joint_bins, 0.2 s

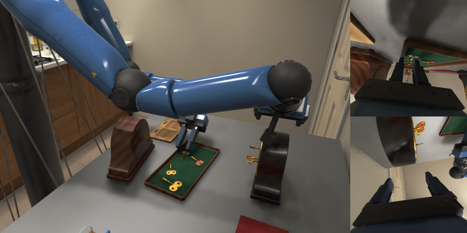R joints 16 44 62 50 -97 -75, 708 -216 207, 26 72 -64, -94 34 0, 86. L joints -18 21 69 52 -94 -93, 464 -94 31, -32 -72 -61, 92 -39 -1, 26. Torso joints 717. Base. Camera 471 -820 493, -5 90 -44, 100 5 0

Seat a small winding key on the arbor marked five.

128 127 131 128 127 129 234 128 126 137 128 124 133 68 128 128 128 128
